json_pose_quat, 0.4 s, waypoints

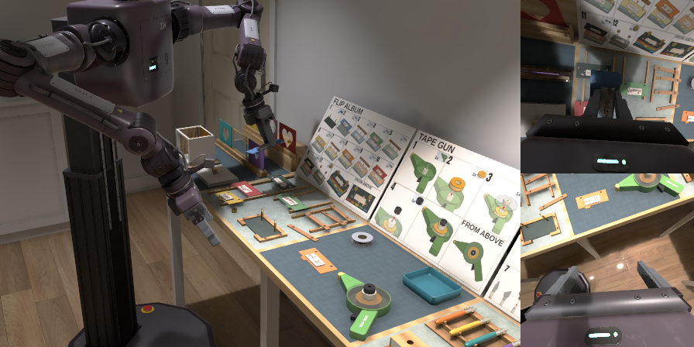R 420 -332 147, 44 25 -86, 50 -86 0, 110. L 384 246 169, 34 12 -93, 71 -69 17, 25. Camera 899 -1436 771, -29 88 -38, 95 31 0
{"right": {"position": [0.420, -0.332, 0.147], "rotation": [0.066, -0.932, -0.252, -0.252], "gripper": 0.110}, "left": {"position": [0.384, 0.246, 0.169], "rotation": [0.015, 0.900, 0.395, 0.184], "gripper": 0.025}}

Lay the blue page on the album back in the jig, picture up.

{"right": {"position": [0.420, -0.333, 0.145], "rotation": [0.066, -0.932, -0.251, -0.252]}, "left": {"position": [0.398, 0.154, 0.147], "rotation": [0.024, 0.971, 0.179, 0.154], "gripper": 0.023}}
